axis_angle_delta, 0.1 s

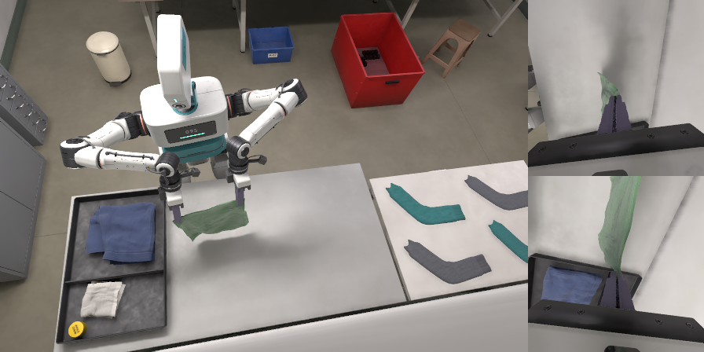R 484 -122 316, 34 -11 -93, 94 6 34, 3. L 480 113 316, 34 -8 -94, 94 5 34, 3. Base. Camera 918 -2 1429, -41 19 -89, 29 95 7

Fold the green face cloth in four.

right position: 0.4 0.0 -0.4; rotation: -0.32 -0.75 -0.58 0.9; gripper: 0.0
left position: 0.4 0.1 -0.6; rotation: 0.38 -0.93 0.00 0.5; gripper: 0.0
